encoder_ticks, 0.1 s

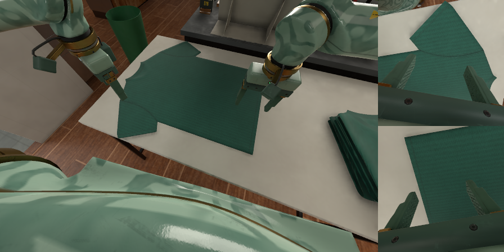R joints 112 33 -99 112 -114 102 -132, 446 -113 171, 0 0 -100, 3 100 0, 80. L joints 119 75 -98 131 139 -116 66, 371 312 201, 0 0 -100, 48 87 0, 81. Torso joints 274. Base. Head 15 62. Camera 155 17 489, 45 12 -88, 26 -97 0
3319,2424,926,3323,756,3205,545,80,3399,2900,933,3544,3625,733,2800,81,274,0,0,2048,2218,2754

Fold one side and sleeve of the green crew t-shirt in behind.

3300,2443,918,3360,738,3188,578,77,3356,2929,941,3574,3573,759,2686,78,274,0,0,2048,2217,2754
